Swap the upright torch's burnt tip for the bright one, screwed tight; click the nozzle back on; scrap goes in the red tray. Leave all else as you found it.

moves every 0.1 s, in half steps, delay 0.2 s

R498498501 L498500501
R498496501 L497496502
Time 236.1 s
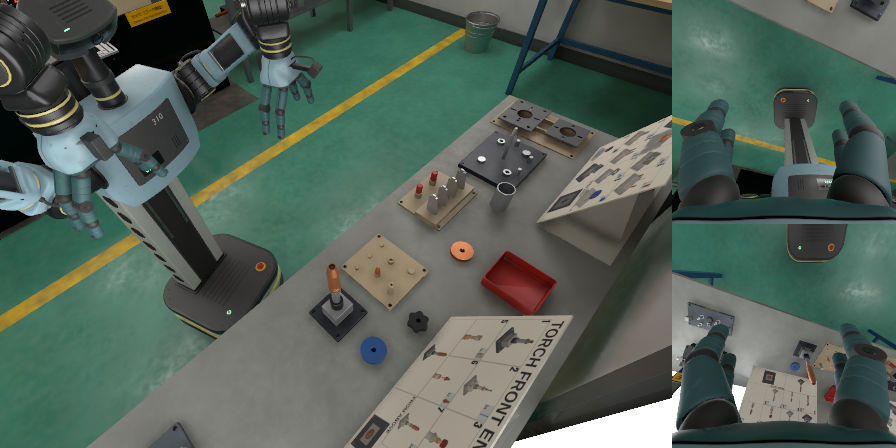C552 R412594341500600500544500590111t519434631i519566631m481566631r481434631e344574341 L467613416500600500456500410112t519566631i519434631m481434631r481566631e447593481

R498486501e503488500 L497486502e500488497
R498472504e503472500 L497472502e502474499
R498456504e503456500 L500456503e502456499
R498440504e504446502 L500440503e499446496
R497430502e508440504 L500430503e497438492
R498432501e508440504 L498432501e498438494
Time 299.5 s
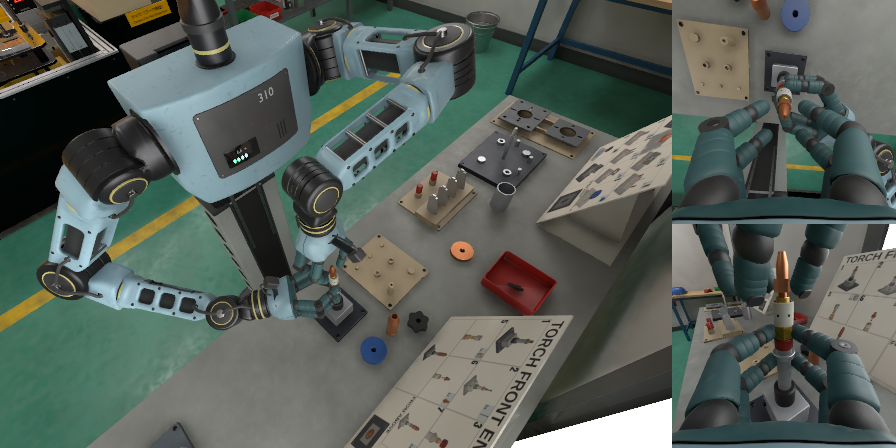C552 R488662334598499521521501402010t518486631i519513630m481513631r481487631e362642339 L485645337500600500454500411028t519522631i519478631m481479631r481521631e538575389

L501498477499338498500
L506500477499336498500e481478491
L511500480500336500500
L515498482500338500500
L519498489500338500500
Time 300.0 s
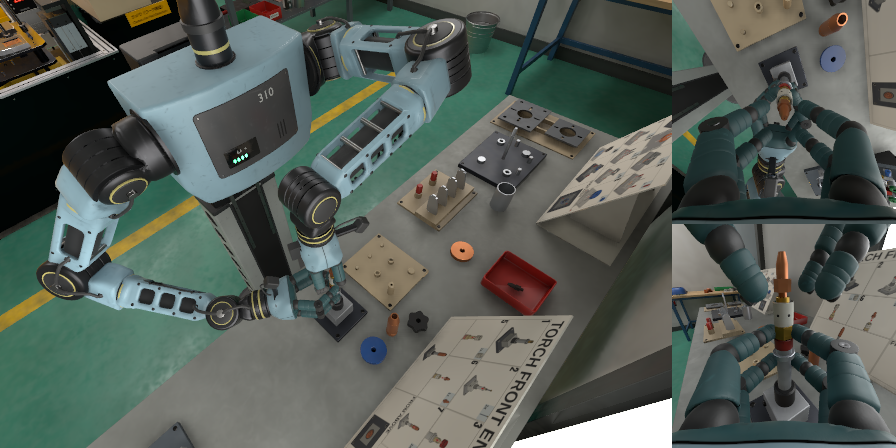C552 R488662334598499521521501402010t518486631i519513630m481513631r481487631e362642339 L485645332500600500556500417028t519522631i519478631m481479631r481521631e535571387

L521498492500342500500t500496500i500505500m500504500r500495500
L520498498500360500500
L516498499499388498500t500496500m500504500r500495500
L511498502500428500500t500496500i500505500m500504500r500495500
L504498502500460500500t500496500i500505500m500504500r500495500
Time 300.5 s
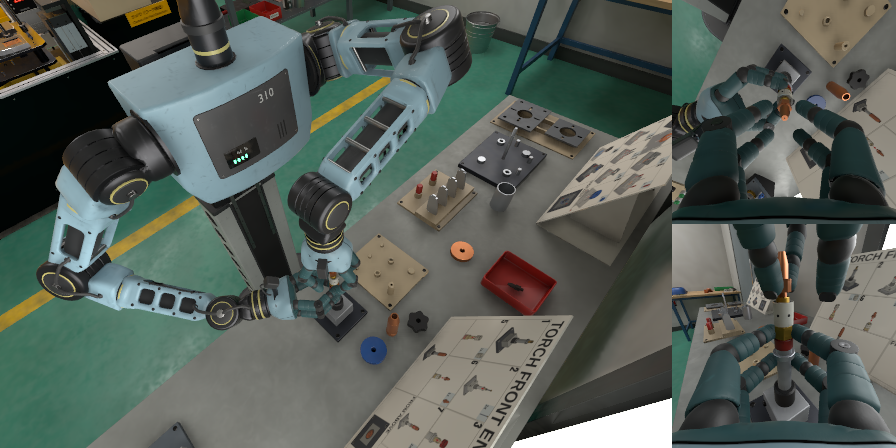C552 R488662334598499521521501402010t518486631i519513630m481513631r481487631e362642339 L489645330500600500600500501020t519518631i519482631m481482631r481517631e534568388

L500498503500484500500t500496500m500504500r500495500
Lt500496500i500505500m500504500r500496500
Lt500496500i500504500m500504500r500497500
Lt500496499i500507498m500506498r500493498
Lt500485493i500522488m500521489r500478488
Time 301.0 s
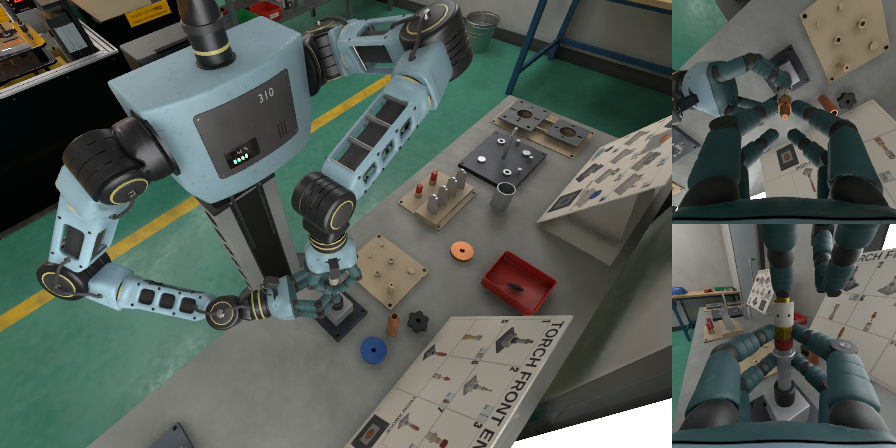C552 R488662334598499521521501402010t518486631i519513630m481513631r481487631e362642339 L490645330500600500598500518010t519514631i519487631m481487631r481511631e534567388

Lt500476486i500535476m500533478r500467476
L498500504t500476486r500471479
Lm500528481
Lt500476486i500535476m500529480r500472479
Li500536475m500529479r500471478
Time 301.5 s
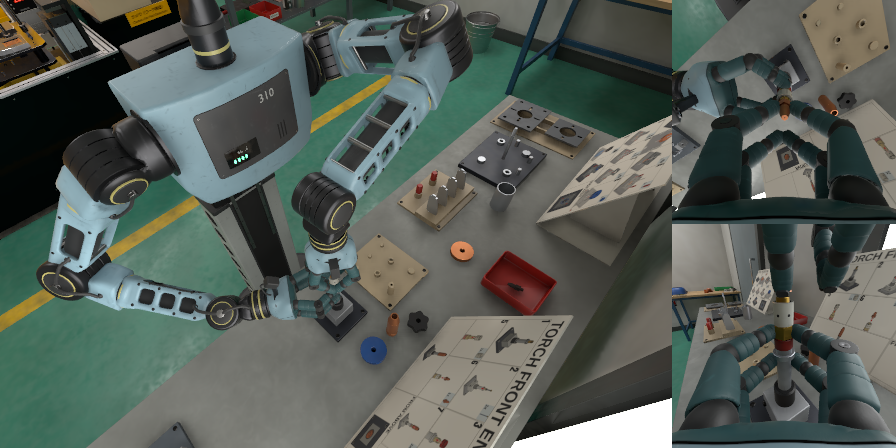C552 R488662334598499521521501402010t518486631i519513630m481513631r481487631e362642339 L490645330500600500598500518006t519512630i519489630m481494628r481504628e534567388

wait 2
L490498502500548500500
L482500505500596500500
L476500507500636500500
L474500511500654500500
L475498517500660500500
L478498520500664500500
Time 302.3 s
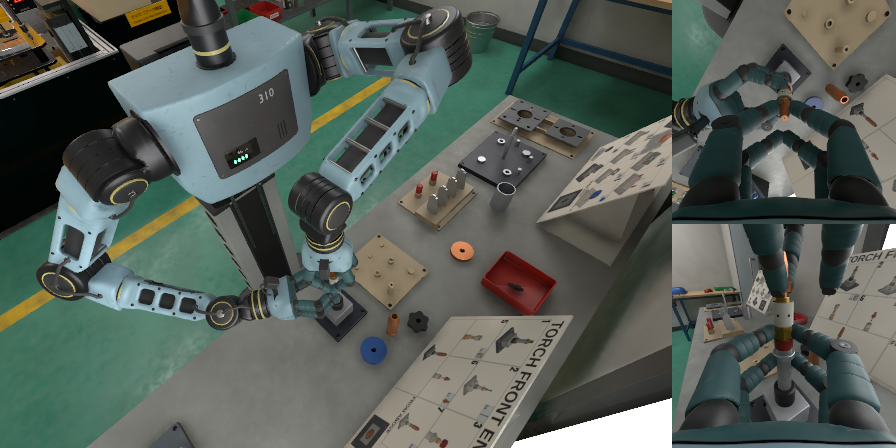C552 R488662334598499521521501402010t518486631i519513630m481513631r481487631e362642339 L488645330500600500596500472006t519512630i519489630m481494628r481504628e534570387

L481498525498664501500e509514503
L488500528498664501500
L492500530498662501500
L499500530500662500500
L503500529500662500500
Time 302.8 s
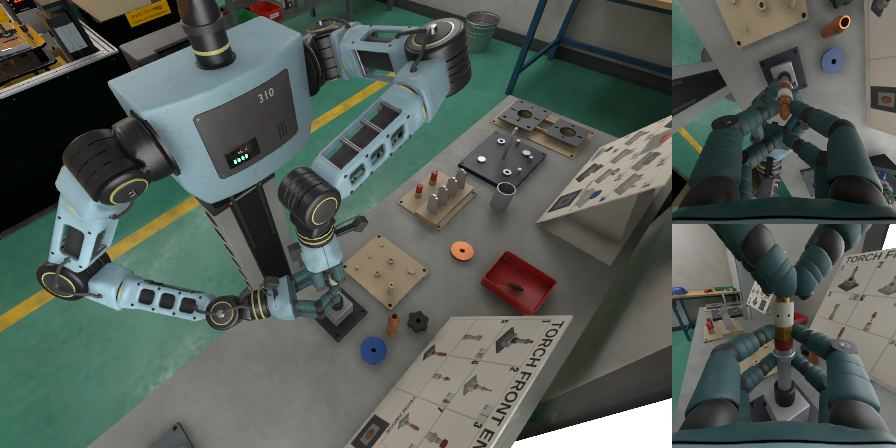C552 R488662334598499521521501402010t518486631i519513630m481513631r481487631e362642339 L484646334500600500521500402006t519512630i519489630m481494628r481504628e536573388

L509500528500664500500
L514500524500664500500
L517500520500662500500t500475486i500536474m500530478r500470478
Rt501524489i499462472m499460470 L520500515500662500500
L521498510500662500500
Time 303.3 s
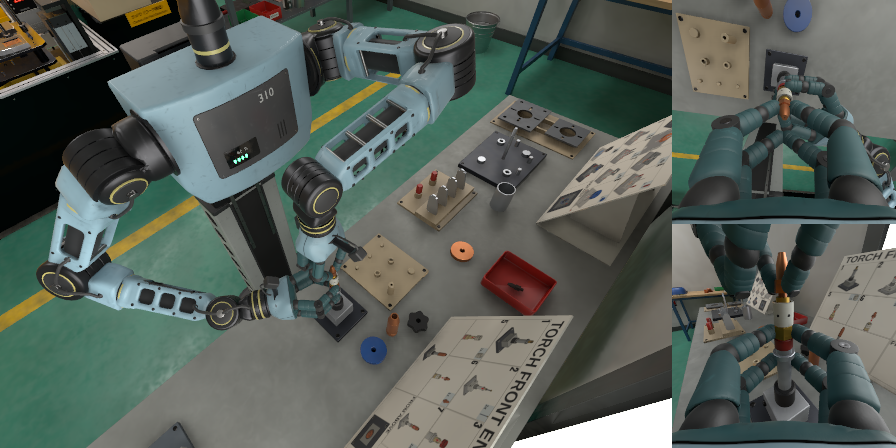C552 R488662334598499521521501402010t518486631i519513630m481513631r481487631e362642339 L486646338500600500423500436006t519512630i519489630m481494628r481504628e541577391

L522500504500664500500e516512516
L523500498500664500500e510508510
L521500492500664500500t499476487m500529479r500471478
L518500487500664500500
L513500484500664500500
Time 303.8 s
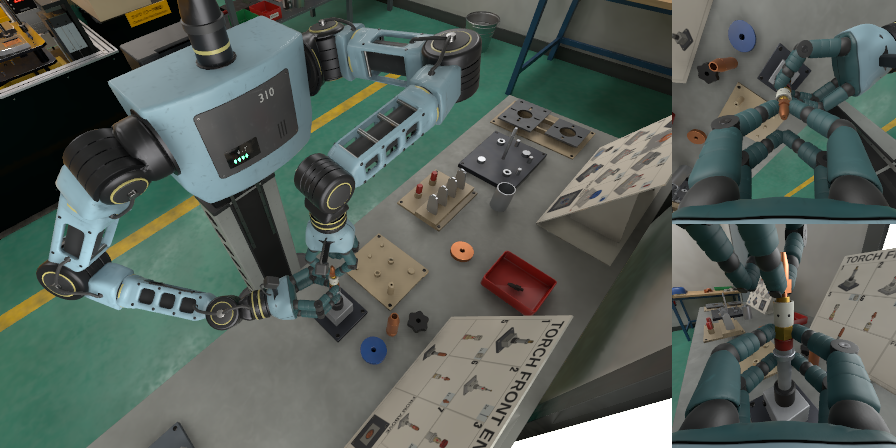C552 R488662334598499521521500402010t519487631i519513630m481514631r481487631e362642339 L491646339500600500407500537006t519511630i519489630m481494628r481504628e543579394

L509500481500664500500
L505500479500664500500
L500500478500660500500
L496498481500640500500t501477487i500536475m500529480r500472479
L494498487500604500500t501482491i500529483m500522486r500478485
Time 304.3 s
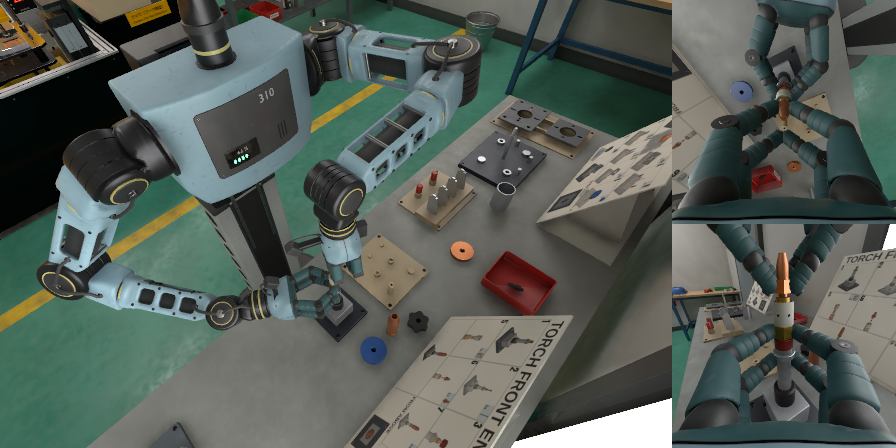C552 R488662334598499521521500402010t519487631i519513630m481513631r481487631e362642339 L494646335500600500489500599006t518511630i519489630m481494628r481504628e543582392

L496498501499524498500t500494498i500510496m500508496r500492496
L499498513499444498500t499501500i500499500m500499500r500501500e505494507
L499500523500384500500t499503500i500497500m500497500r500503500e509488513
L497500527500352500500t500505500i500496500m500495500r500505500e510486515
L492500527500340500500t501510500i500492499m500490501r500512501e504482509
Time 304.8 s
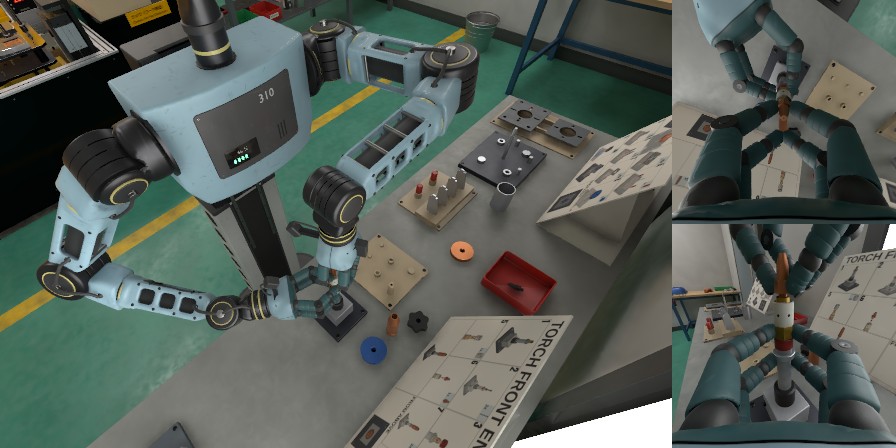C552 R488662334598499521521500402010t519487631i519513630m481514631r481487631e362642339 L494646334500600500522500598010t518513630i519487631m481492629r481505629e543582392

L488500525500338500500t501508501i500491500m500489502r500513502e502484506
L484498523500336500500t501505501i500494500m500491502r500511502
L479498519500336500500i500498500m500494501r500507501
L476498514500336500500m500496501r500504501
L472498509500336500500
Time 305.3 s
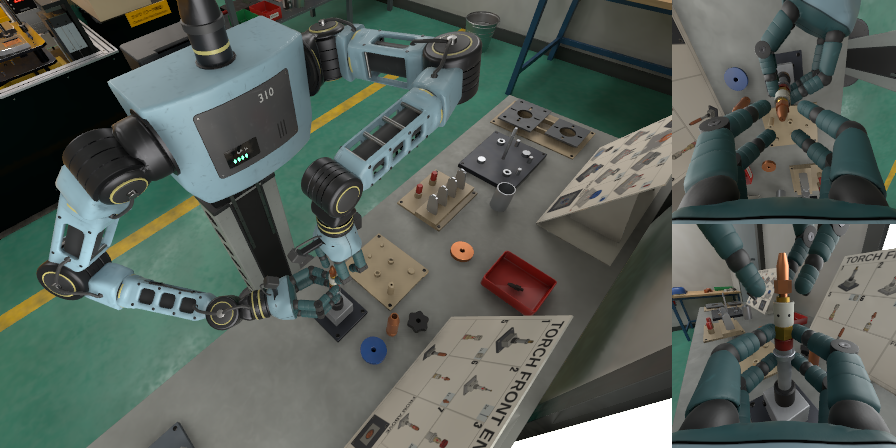C552 R488662334598499521521500402010t519487631i519513630m481514631r481487631e362642339 L492646338500600500427500568028t519522631i519478631m481481630r481519630e543579394

L473498504500336500500
L473498499500336500500
L475500493500336500500e480482482
L476500487500336500500
L481500484500336500500
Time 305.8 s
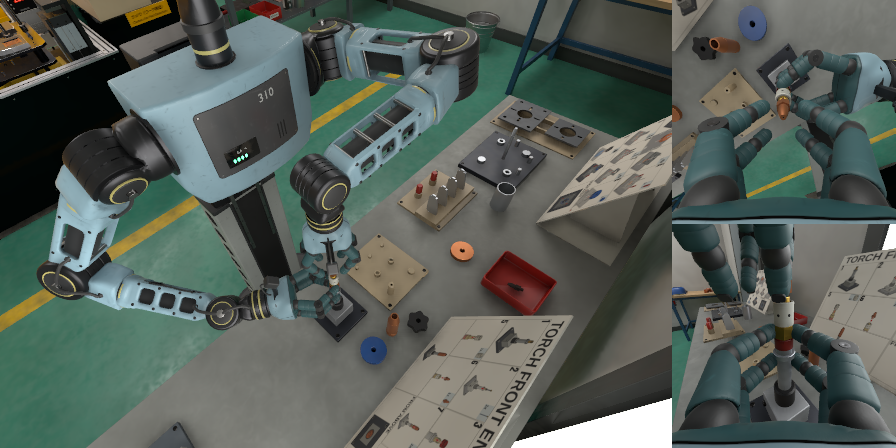C552 R488662334598499521521500402010t519487631i519513630m481514631r481487631e362642339 L487646339500600500406500467028t519522631i519478631m481478631r481522631e541577391

L485498481500336500500
L490498478500336500500
L494498477500336500500
L501498477499336498500
L507498478499336498500
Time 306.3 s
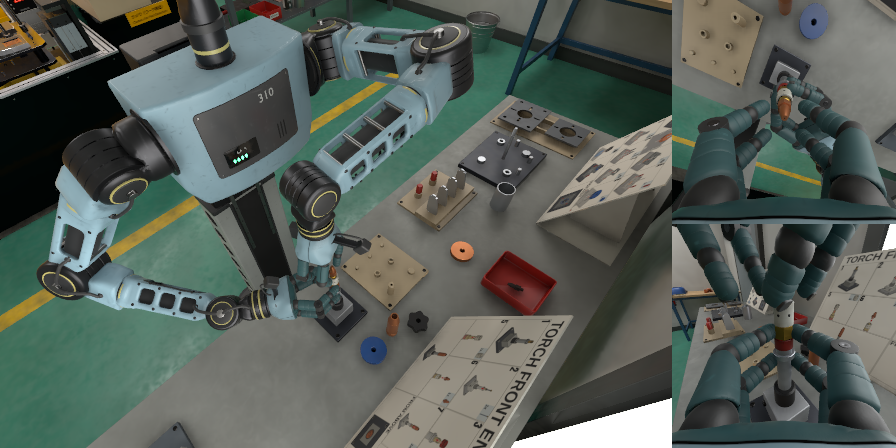C552 R488662334598499521521500402010t519487631i519513630m481514631r481487631e362642339 L485646335500600500486500401028t519522631i519478631m481478631r481522631e537574388

L512498482500336500500e487478495
L516498484500336500500
L519500489500336500500
L521498492500340500500t500495500i500504500m500505500r500495500
L519498496500360500500
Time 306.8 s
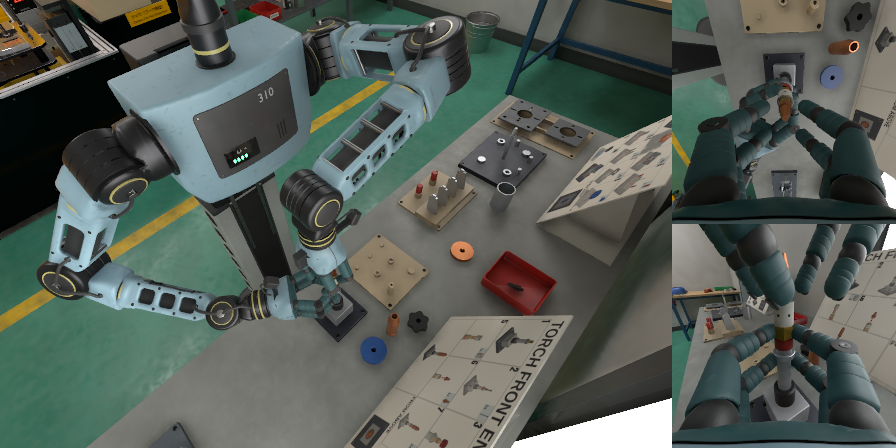C552 R488662334598499521521500402010t519487631i519513630m481514631r481487631e362642339 L486646331500600500581500442028t519522631i519478631m481478631r481522631e534570387

L517498500500388500500t500495500i500504500r500495500
L511498502500426500500t500495500i500504500m500505500r500495500
Lt500495500i500504500m500505500r500495500
Lt500495500i500504500r500495500
Lt500495500i500504500m500505500r500495500
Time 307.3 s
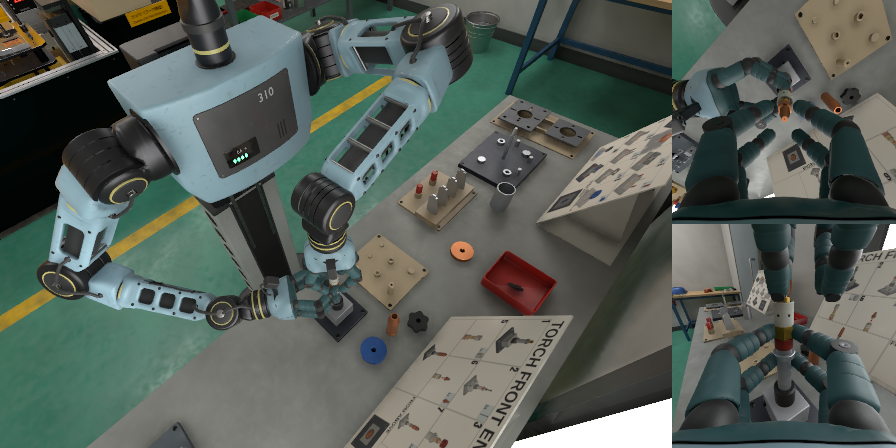C552 R488662334598499521521500402010t519487631i519513630m481514631r481487631e362642339 L490646330500600500598500517016t519515631i519483631m481484631r481515631e534567388

Lt500500499i500504500r500497500
Lt500501499i500504500
L497500502499508498500t500494498i500505498m500505498r500494498
L490500502499548498500t500485495i500516493m500516492r500483492
Rt499524488r500542464 L482500503500596500500t500477489i500527484m500527483r500472483
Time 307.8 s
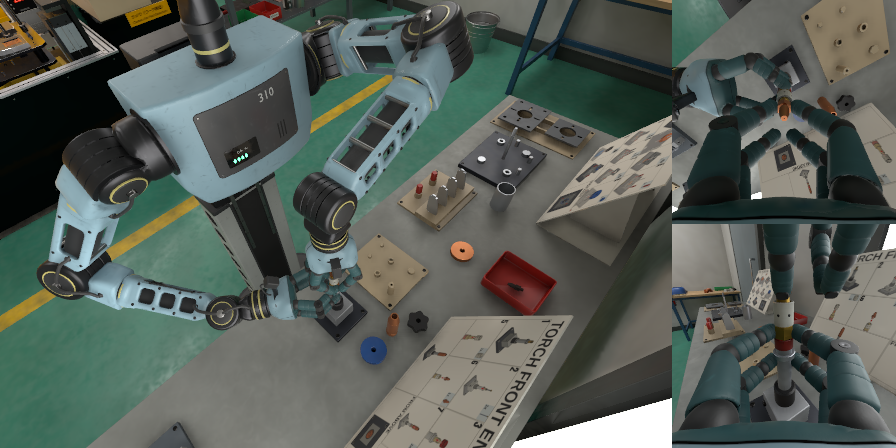C552 R488662334598499521521500402010t519487631i519513630m481514631r481487631e362642339 L490646330499600500598500521011t519514631i519487631m481489631r481510631e534567388

L475500506500634500500t500475486i500532479m500528480r500472479
L472500509500654500500t500479489i500529483m500524485r500476484
L474498516500660500500t500481490i500526485m500521487r500479486
L475498520500664500500t500482491i500525486m500521488r500480487
L480498524500664500500m500520488r500480488
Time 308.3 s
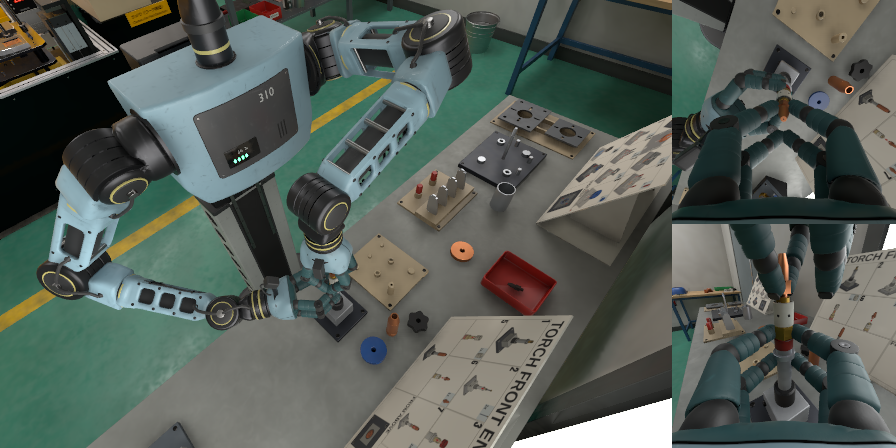C552 R488662334598499521521501402010t518487631i519513630m481514631r481487631e362642339 L487646330500600500589500455006t519511631i519488630m481494628r481504628e535571387

L483498529500664500500
L489498530500664500500i500524487m500519489r500481489
L495498531500666500500t499483492e516512513
L502498530500666500500
L508498529500666500500i500523487
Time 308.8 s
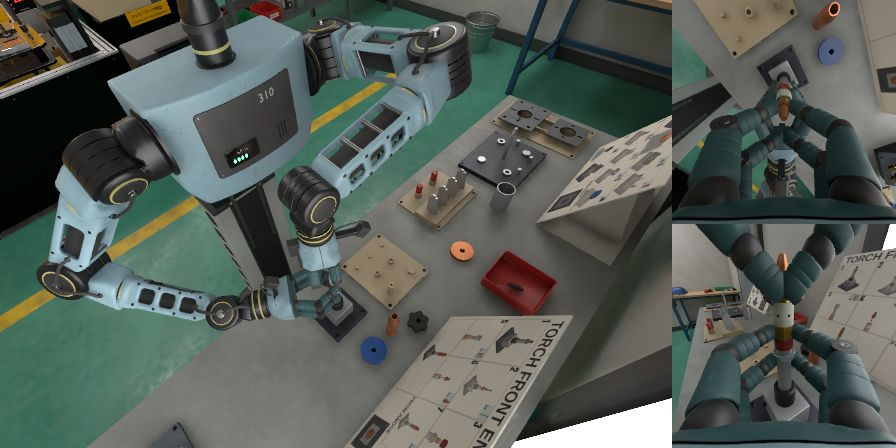C552 R488662334598499521521501402010t518487631i519513630m481514631r481487631e362642339 L484646334500600500502500400007t519511631i519488630m481494629r481505629e537574388

L513498525500664500500r500482489
L516498523502664499500m500518489
L520500518502664499500t500484492
L522498514500664500500
L523498506500666500500
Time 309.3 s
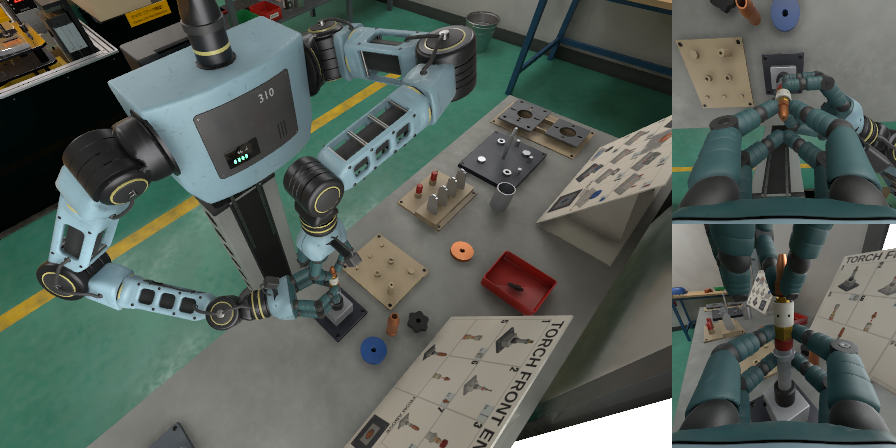C552 R488662334598499521521501402010t518487631i519513630m481514631r481487631e362642339 L487646339500600500412500452007t519511631i519488630m481494628r481505629e541577391

L524498500500664500500e515514514
L523498494500664500500t500484492i500525486m500519489r500481488e507510507
L520498491500664500500e505512504
L516498484500664500500e502514499
L512498482500664500500e499514496
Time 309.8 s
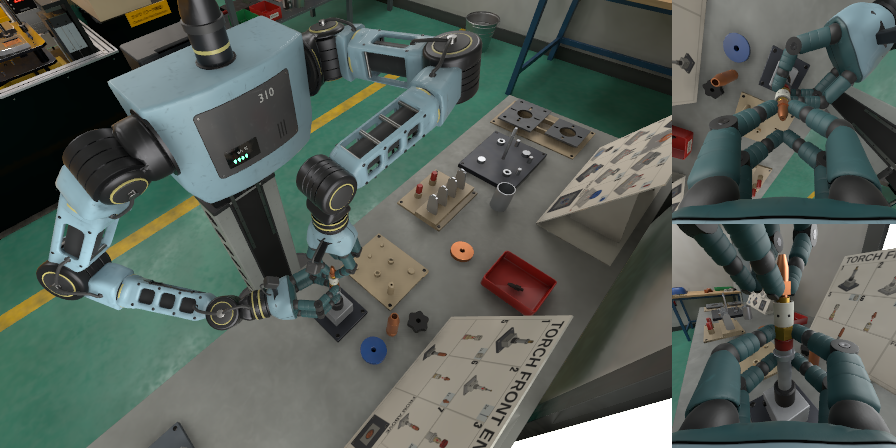C552 R488662334598499521521501402010t518487631i519513630m481514631r481487631e362642339 L492646339500600500417500555007t519510630i519487630m481494628r481505629e544580394

L507498478500666500500t499483492i500526485m500520488r500480487e492510489
L501500477500662500500
L496500481500640500500
L495498486500606500500t500487494i500521489m500516491r500485491
L497498500497526500500t500496498i500507497m500505497r500495497
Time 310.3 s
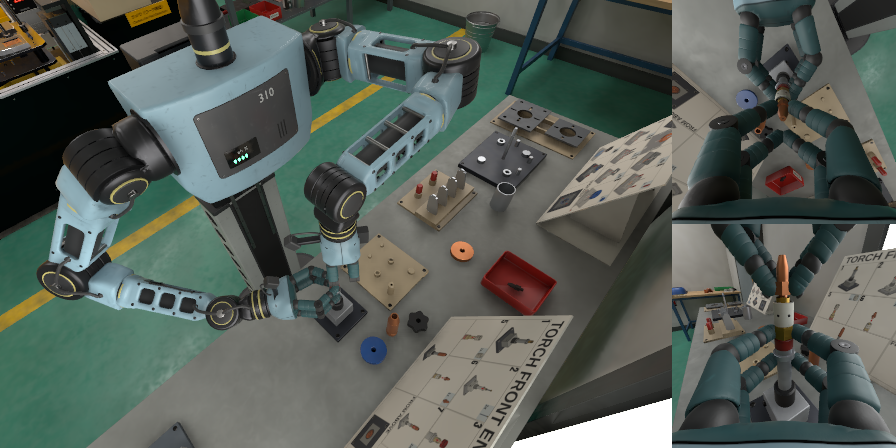C552 R488662334598499521521501402010t518487631i519513630m481514631r481487631e362642339 L494646334500600501510499600007t518510630i519487630m481494628r481504629e542582392

L500498510497446500500t500501500i500499500m500499500r500501500
L499498520499384498500t500503500i500497500m500497500r500503500
L497498527500354500500t500505500i500495500m500495500r500505500
L492500527500342500500t500510500i500490500m500489501r500512501
L488500525500340500500t500509500i500491500m500488502r500513502e503482508
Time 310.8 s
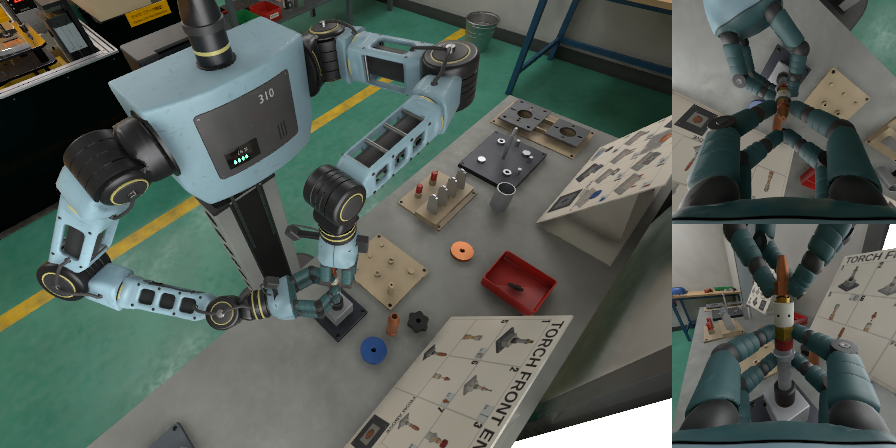C552 R488662334598499521521501402010t518487631i519513630m481514631r481487631e362642339 L494646335500600500504500600012t518513631i519485631m481492629r481507629e543582393

L484500523500338500500t500505501i500496501e501482504
L479498519500338500500t500501500m500494501r500506501
L476498514500336500500i500501500
L474498511500336500500i500501500r500502500
L475498506500338500500
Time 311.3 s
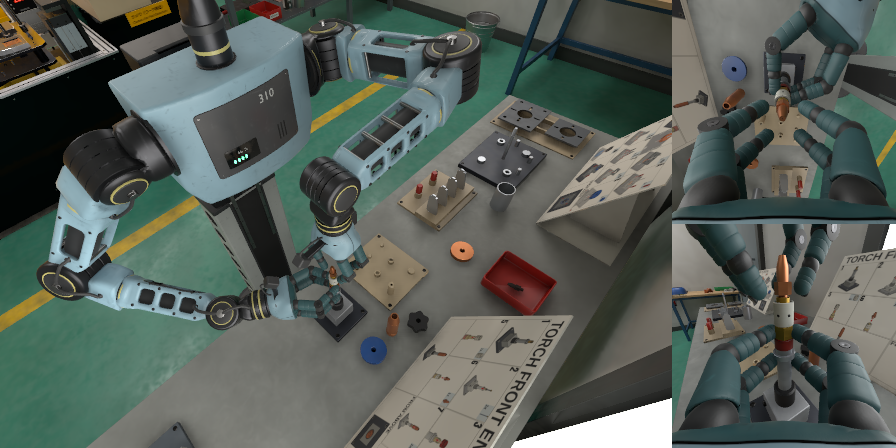C552 R488662334598499521521501402010t518487631i519513630m481514631r481487631e362642339 L491646339500600500415500552028t518522631i519477631m481480631r481520631e543579393

L473498499500338500500
L474500494500338500500
L476500490500336500500e479482480
L480500485500338500500
L485498481500338500500
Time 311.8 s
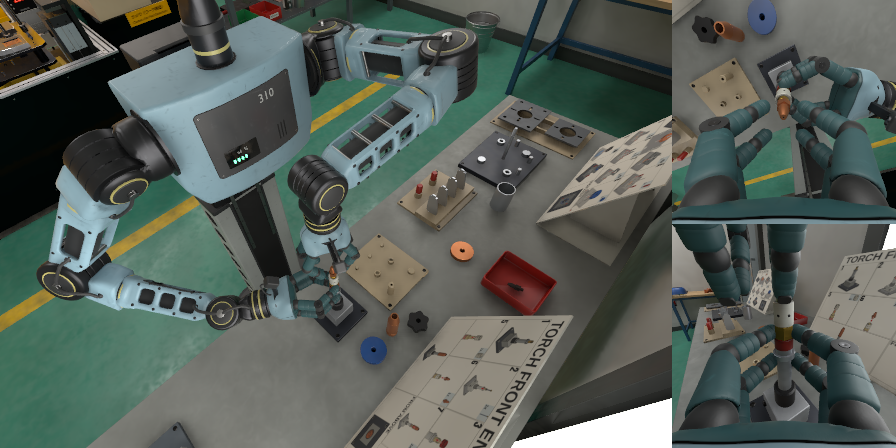C552 R488662334598499521521501402010t518487631i519513630m481514631r481487631e362642339 L487646339500600500414500449027t518522631i519478631m481479631r481522631e540577390

L490498478500338500500
L494498477499338498500
L500498478499336498500
L504498478499338498500
L511498480500338500500
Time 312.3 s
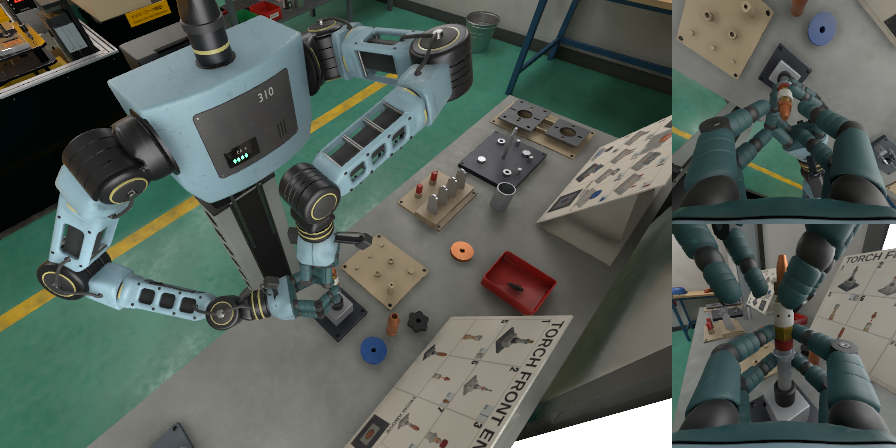C552 R488662334598499521521501402010t518487631i519513630m481514631r481487631e362642339 L484646335500600500504500400027t518522631i519478631m481478631r481522631e536574387

L515498482500338500500e489478498
L518498487500338500500
L521498492500340500500t500496500i500505500m500504500r500496500
L519498496499360498500
L517500500500388500500t500496500i500505500r500496500
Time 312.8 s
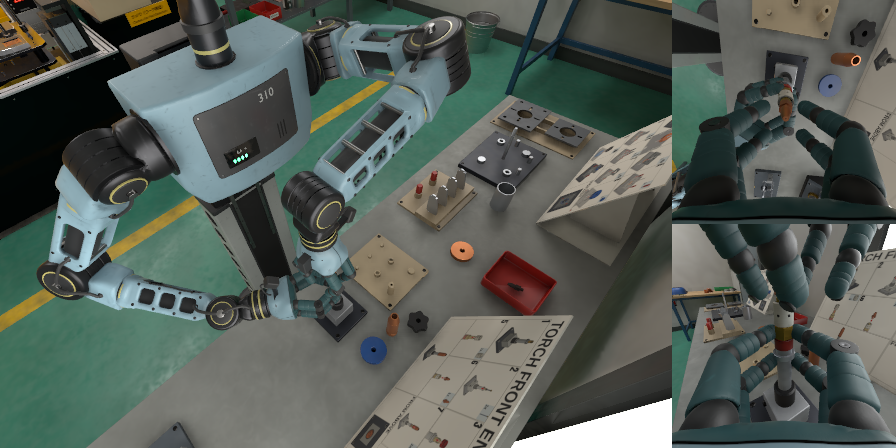C552 R488662334598499521521501402010t518487631i519513630m481514631r481487631e362642339 L487646331500600500590500456027t518522631i519478631m481479631r481522631e534570387

L510498500500428500500t500496500i500505500m500504500r500496500
L504498502500460500500t500496500i500505500m500504500r500496500
L500498503t500496500i500505500r500496500
Lt500496500i500505500m500504500r500496500
Lt500501500m500504500r500496500
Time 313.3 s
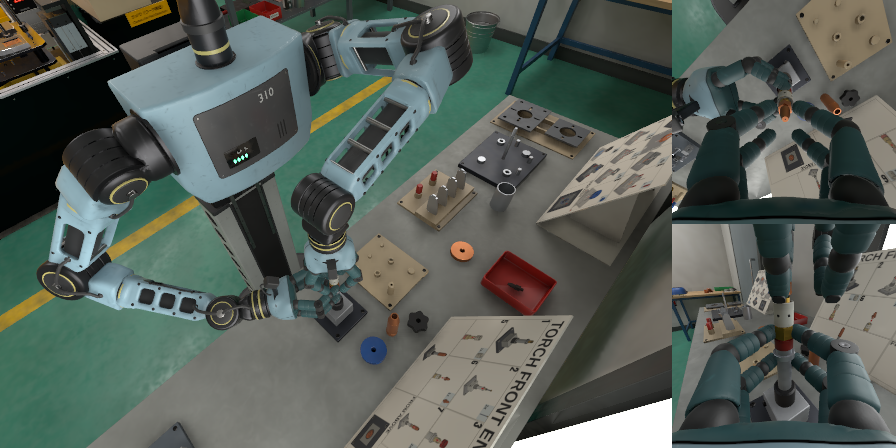C552 R488662334598499521521501402010t518487631i519513630m481514631r481487631e362642339 L490646330500600500599500516013t518515631i519486631m481484631r481516631e534568388

Li500501500r500496500
L497500502500508500500t500493498i500510496m500508497r500492497
L492500503500548500500t500481492i500526486m500523488r500477488
L483500504500596500500t500473485i500538473m500534476r500466476
L479498508500634500500t500472483i500540469m500531476r500469475
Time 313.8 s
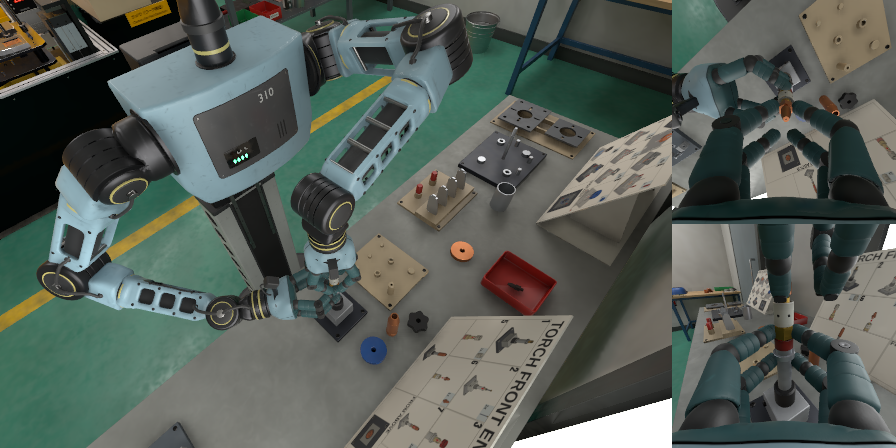C552 R488662334598499521521501402010t518487631i519513630m481514631r481487631e362642339 L489646330500600500599500515009t518514631i519489631m481491629r481508630e534568388

L476498512500652500500t500474485i500539471m500529478r500470477
L477498516500660500500i500538472r500471478
L479498519500662500500m500529479
L483498524498662501500
L487498526498662501500
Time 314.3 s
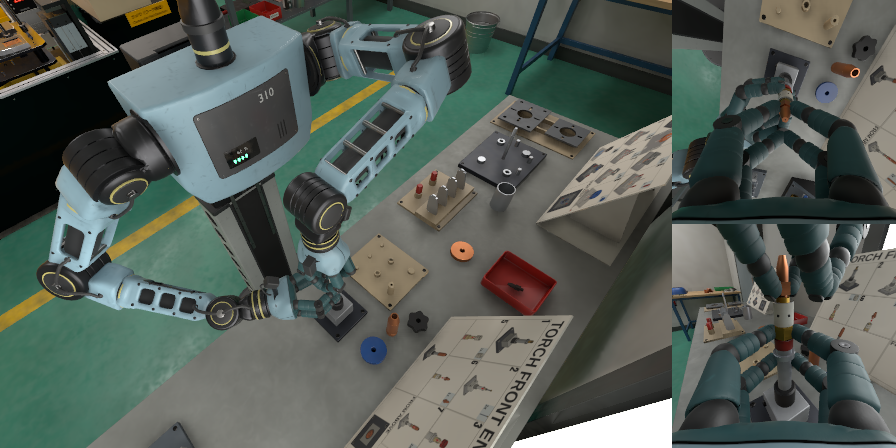C552 R488662334598499521521501402010t518487631i519513630m481514631r481487631e362642339 L486646332500600501574500433006t518512630i519490631m481495628r481505628e535572387

Rt501524488i499462473m499460470 L492498527500662500500
L498498528500662500500e516510513
L502498528500662500500
L508498526500664500500
L513498522500664500500
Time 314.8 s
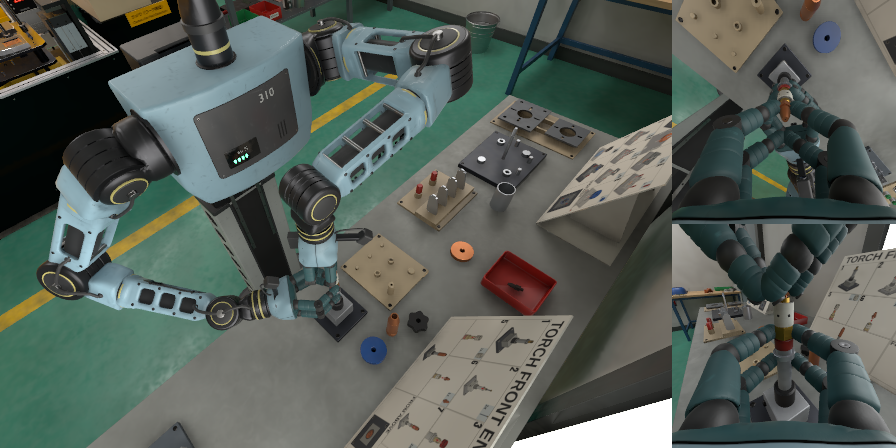C552 R488662334598499521521501402010t519487631i519513630m481514631r481487631e362642339 L485646336500600500477500403006t518512630i519490631m481495628r481505628e538575389

L517498520500664500500
L519498513500662500500
L521498510500662500500
L521498505500662500500
L522498500500664500500t500475486m500528479r500472479
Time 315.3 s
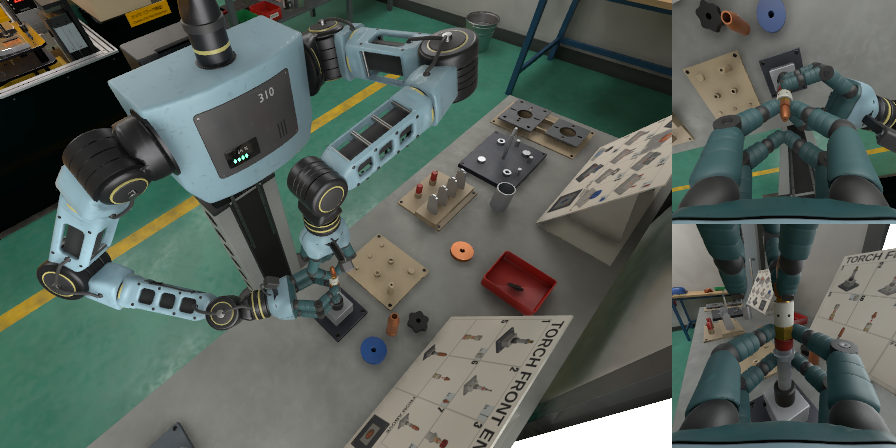C552 R488662334598499521521500402010t519487631i519513630m481514631r481487631e362642339 L488646339500600500406500465006t518512630i519490631m481495628r481505628e541578391

L520498493500664500500e507510507
L518498490500664500500e505510504
L512496486500664500500i500537473m500528480e498506497
L509496481500664500500t500476487
L503498481500664500500
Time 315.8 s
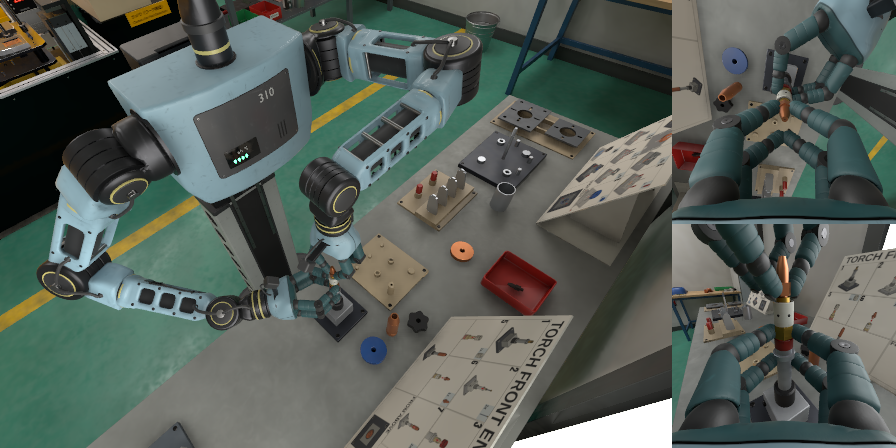C552 R488662334598499521521500402010t519487631i519513630m481514631r481487631e362642339 L493646338500600500432500574006t518512630i519489631m481495628r481505628e544581393

L501498480500660500500r500472480
L496498483500640500500
L495496489500604500500t500482491i500530482m500522486r500478486
L496496501500524500500t500494497i500511495m500508496r500492496
L499496513500444500500t500501500i500499500m500499500r500501500
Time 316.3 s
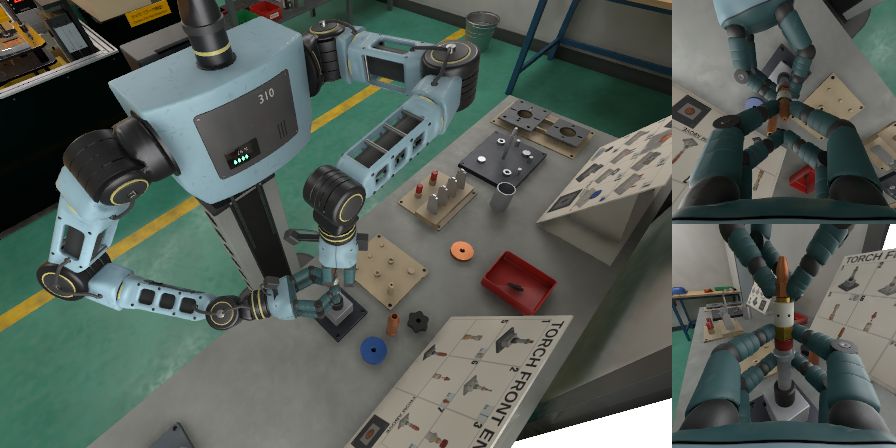C552 R488662334598499521521500402010t519487631i519513630m481514631r481487631e362642339 L493646333500600500528500596006t518512630i519489631m481495628r481505628e542583391

L500498522500382500500t500503500i500497500m500497500r500503500
L498498528500350500500t500505500i500496500m500495500r500505500e510486515
L495498528500338500500t500510500i500490499m500489501r500511501e509486513
L489498527500334500500t501507501i500490499m500488502r500512502e504480509
L484500523500334500500i500493499m500490502r500510502e500486503
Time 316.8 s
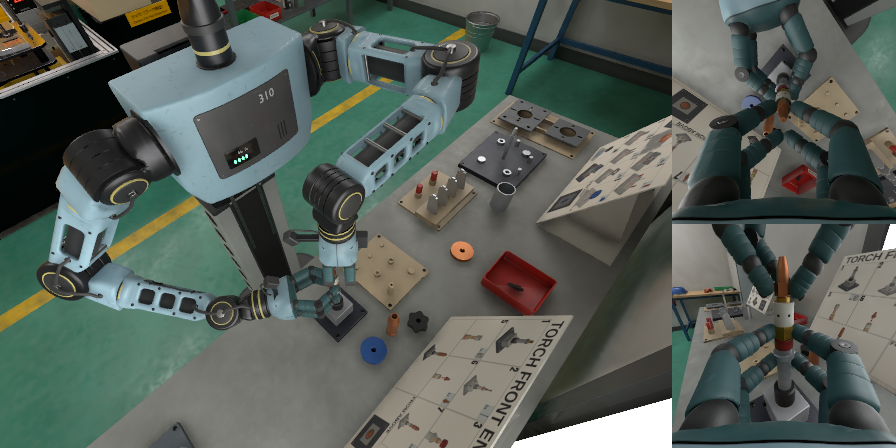C552 R488662334598499521521500402010t519487631i519513630m481514631r481487631e362642339 L493646336500600500483500599016t518516630i519484632m481491628r481509628e543582393

L479500519500334500500i500498500m500494502r500506502e497486500
L476498514500334500500i500501500m500496501r500504501
L472498509500334500500
L472498505500334500500
L472498498500334500500
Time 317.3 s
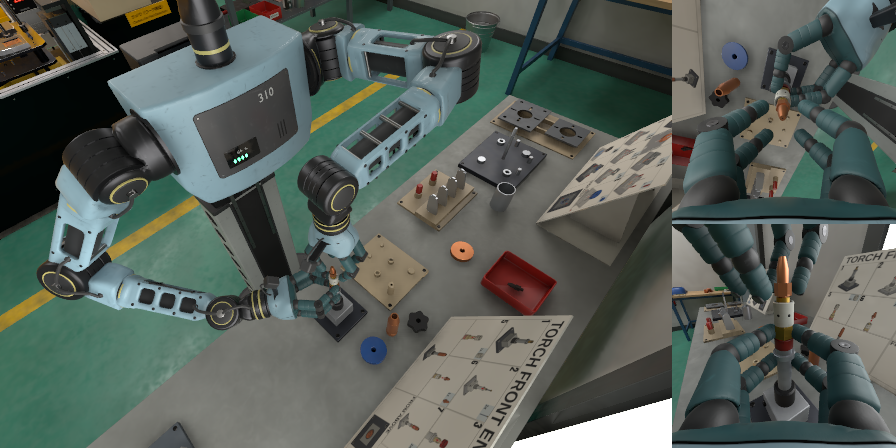C552 R488662334598499521521500402010t519487631i519513630m481514631r481487631e362642339 L490646339500600500405500530029t519522631i519477631m481479631r481521631e543579393

L474498494500334500500
L476500487500334500500e480484482
L481500484500334500500e476482480
L486500480500334500500
L490498478500334500500
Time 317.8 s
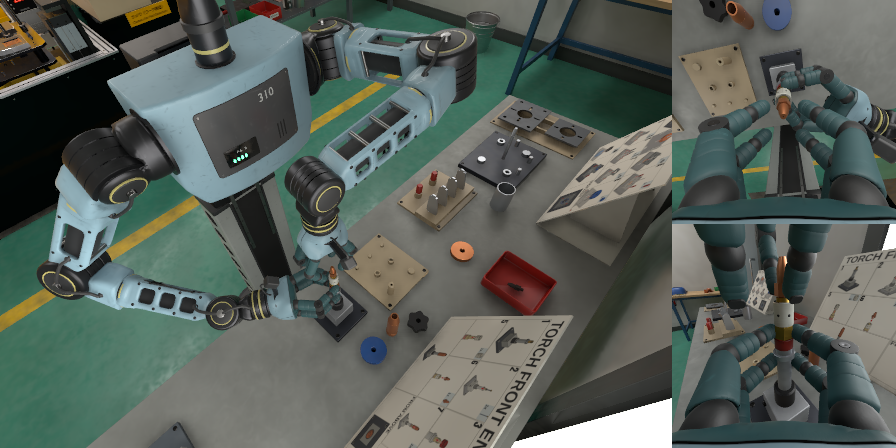C552 R488662334598499521521500402010t519487631i519513630m481514631r481487631e362642339 L486646338500600500430500429028t519522631i519478631m481478631r481522631e539576389

L496498476500334500500
L501498477499334498500
Rt500525487r500542465 L507498478499334498500
L512498482500334500500
L516498484500334500500
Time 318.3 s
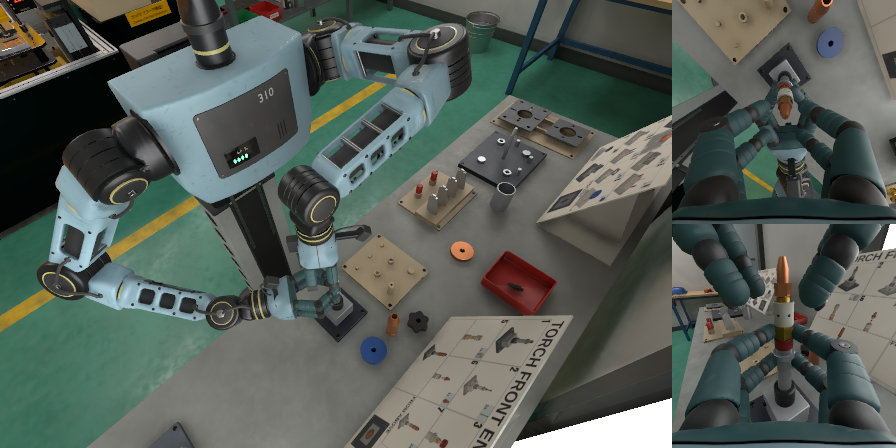C552 R488662334598499521521500402010t519487631i519513630m481514631r481487631e362642339 L485646333500600500532500405028t519522631i519478631m481478631r481522631e536573387

L521498488500334500500e492474503
L523500494500338500500e493474505
L520498498500360500500
L516498501500386500500t500495500i500504500m500504500r500495500
L511498502500422500500
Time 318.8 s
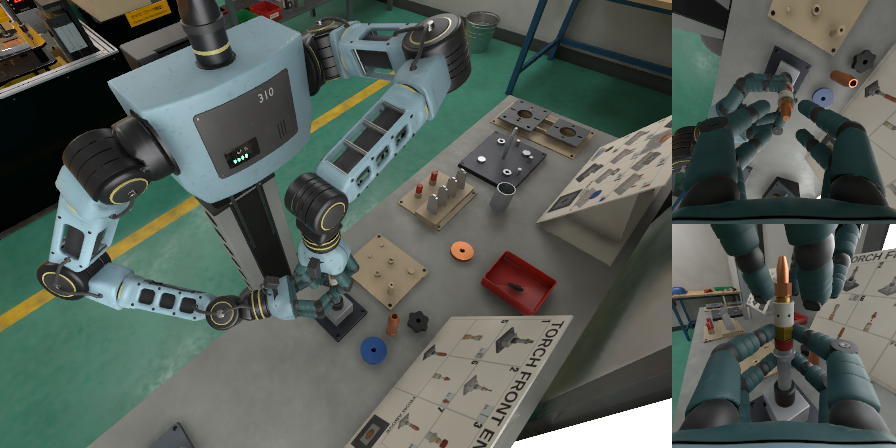C552 R488662334598499521521500402010t519487631i519513630m481514631r481487631e362642339 L488646330500600500599500485028t519522631i519478631m481478631r481522631e534569387

L507498503500452500500t500495500i500504500m500504500
Lt500495500i500504500m500504500r500495500
Lt500495500i500504500m500504500r500495500
Lt500495500i500504500m500504500r500495500
Lt499500500i500504500m500504500r500495500
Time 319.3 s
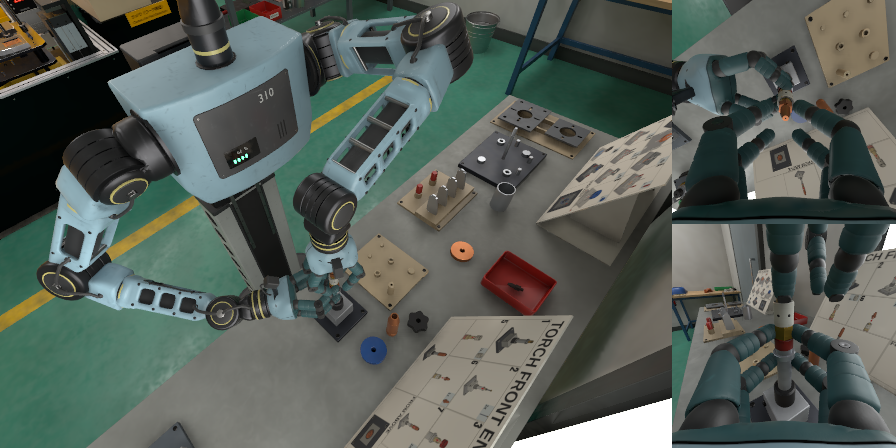C552 R488662334598499521521500402010t519487631i519513630m481514631r481487631e362642339 L490646330500600500596500529016t519515631i519483631m481483631r481516631e534568388

Li500504500m500504500
L497500502i500504500m500504500
L497500502499508498500t500491497i500509497m500509497r500491496
L491500501500546500500t500480491i500524487m500523487r500476486
L484500501500590500500t501472484i500536474m500534475r500465474
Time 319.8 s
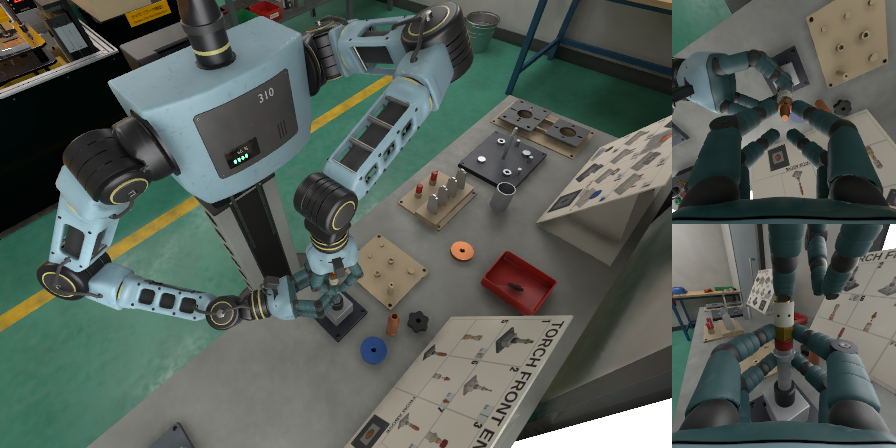C552 R488662334598499521521500402010t519487631i519513631m481514631r481487631e362642339 L490646330500600500596500529011t518515631i519488631m481489631r481510631e534567388

L476498504500626500500t500472483i500538471m500532475r500468474
L474498508500644500500t500472483i500538471r500468474
L475498513500652500500r500468475
L475498517500656500500
L478498520500656500500
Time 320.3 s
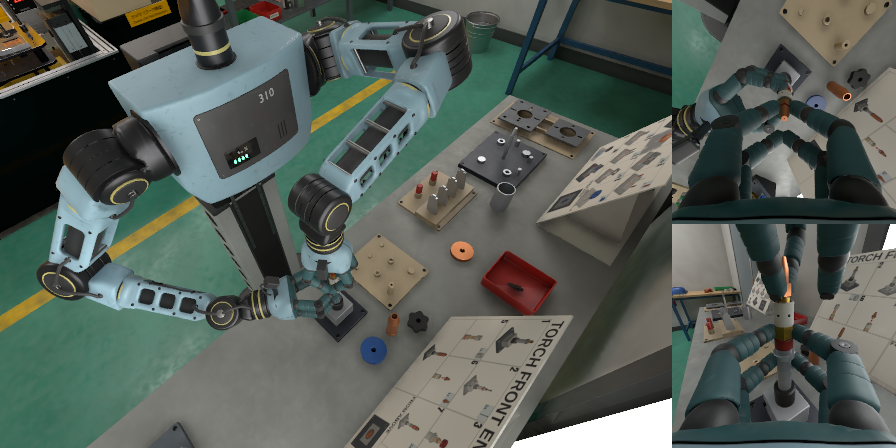C552 R488662334598499521521500402010t519487631i519513630m481514631r481487631e362642339 L488646330500600500597500475006t518511630i519489630m481494628r481504628e535570387

L483498524500656500500
L487498526500656500500
L492498527500656500500
L498498528500656500500
L502498528500656500500e518510515
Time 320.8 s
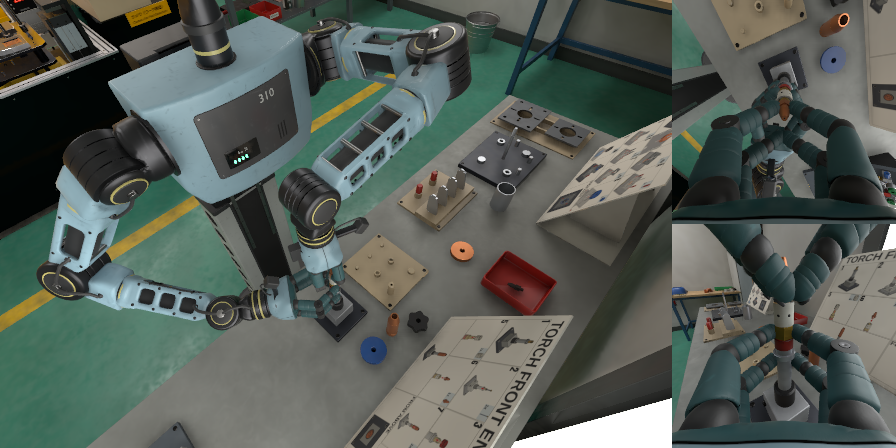C552 R488662334598499521521500402010t519487631i519513630m481514631r481487631e362642339 L485646334500600500519500402006t518511630i519489630m481494628r481504628e537575387

L507498527500656500500
L512498524500656500500
L515498519500656500500
L518498515500654500500
L520498511500648500500
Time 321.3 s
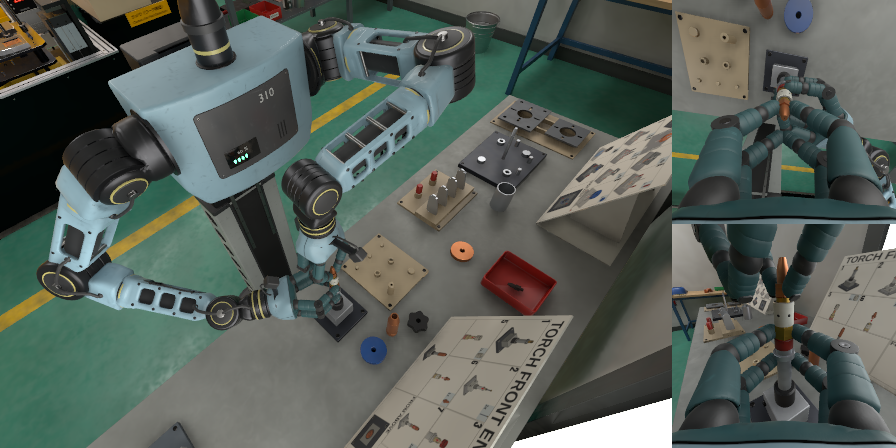C552 R488662334598499521521500402010t519487631i519513630m481514631r481487631e362642339 L486646338500600500425500434006t518511630i519489630m481494628r481504628e540577391

L519498506500640500500
L517498503500626500500
L514498500500612500500
L512498499500598500500
L509498499500586500500
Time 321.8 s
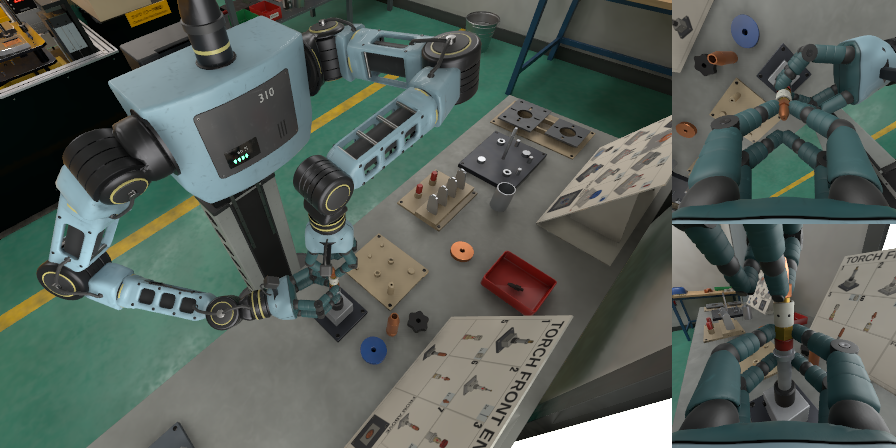C552 R488662334598499521521500402010t519487631i519513630m481514631r481487631e362642339 L490646339500600500402500521006t518511630i519489630m481494628r481504628e543580393

L506498498500572500500e501500502
L506498498500562500500
L503498498500552500500t499474485
L502498499500542500500
L500498500500532500500
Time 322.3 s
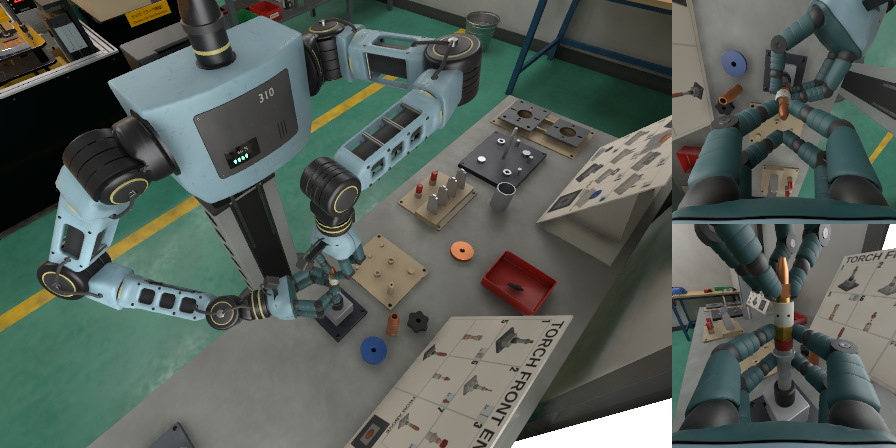C552 R488662334598499521521500402010t519487631i519513630m481513631r481487631e362642339 L492646338500600500426500567006t519511630i519489630m481494628r481504628e544581394

L500498500500522500500
hold
hold
hold
hold
